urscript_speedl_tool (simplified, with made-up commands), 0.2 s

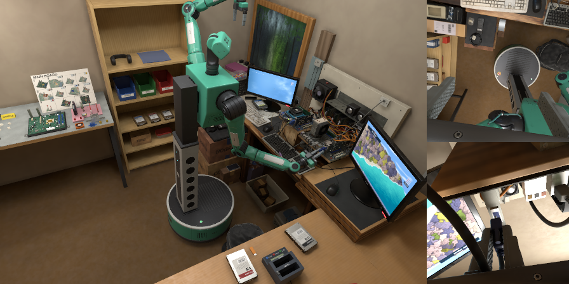R 745 1089 1267, 83 -40 39, -45 -8 89, 13. L 194 482 1865, 0 100 0, 43 0 -90, 110. Base. Camera 2068, 3 64 77, 100 -5 0

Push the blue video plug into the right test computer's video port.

right: speedl(in_tool([0.000, -0.001, 0.001, 0.01, -0.05, 0.02]), a=5)
right: rq_move(254)
left: speedl(in_tool([0.000, 0.000, 0.000, 0.00, 0.00, 0.00]), a=5)
left: rq_move(0)
set_base([0.000, 0.000, 0.00])
